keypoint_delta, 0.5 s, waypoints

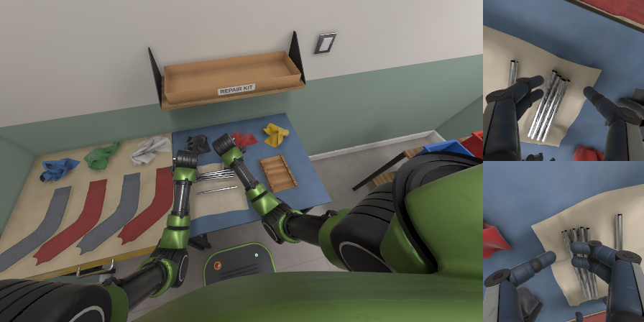R -60 770 460, 2 100 -7, -2 -7 -100, 20, tips 0 -19 131, 12 18 132, -12 18 132. L -234 773 406, 0 100 1, -43 -1 90, 60, tips 0 40 145, 12 -38 147, -12 -38 147. Base. Camera 1604, 0 85 52, 100 0 0

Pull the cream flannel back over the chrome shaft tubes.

R500500500502507606498493394t500446516i500555515m500555515 L500500500498500504502500496t500500500i500500500m500500500 B500500500
